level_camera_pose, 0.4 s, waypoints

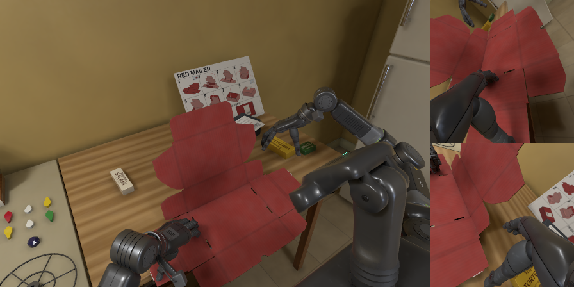R 223 552 747, -7 98 -16, -95 -2 30, 96, tips 15 -13 123, 21 107 124, 4 107 125, -13 108 121, -28 105 102. L -108 652 413, -7 98 17, -59 10 -80, 96, tips 17 31 112, 21 -118 116, 4 -124 114, -13 -123 111, -28 -118 91. Base. Camera 1496, -1 57 82, 100 2 0
R556638437493598484405498530096t500500500i500500500m500500500r500500500l500500500 L473663353493598517441510420096t500500500i500500500m500500500r500500500l500500500 B500500500

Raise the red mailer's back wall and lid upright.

R558647416484598487418494556096l500501500 L473666354495598518440512421096t498495503i501500500m500503502r500499499l500499499
